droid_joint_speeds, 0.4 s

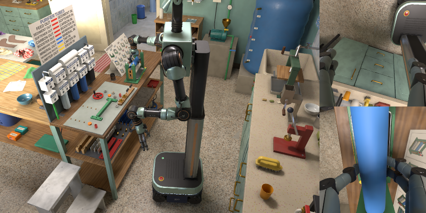R joints 22 47 49 43 -82 -19, 441 -643 139, -1 0 -100, 98 -18 -1, 40, tips 0 -29 145, 12 29 146, -12 28 147. L joints -20 9 109 -1 -111 90, 224 313 77, -36 17 -92, -5 -99 -16, 126, tips 0 75 145, 12 -74 147, -12 -74 147. Torso joints 934. Base. Camera 52 1464 1293, 6 -78 -62, -100 -7 -1

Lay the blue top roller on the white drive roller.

[0.10, -0.10, -0.25, -0.10, 0.14, -0.11, 0.80, 0.000, 0.000, 0.000, 0.000, 0.000, 0.000, 0.000, 0.000, 0.000, 0.00, 0.00, 0.00, 0.00, 0.00, 0.00, 0.00, 0.000, 0.000, 0.000, 0.000, 0.000, 0.000, 0.000, 0.000, 0.000, 0.000, 0.000, 0.000, 0.000]
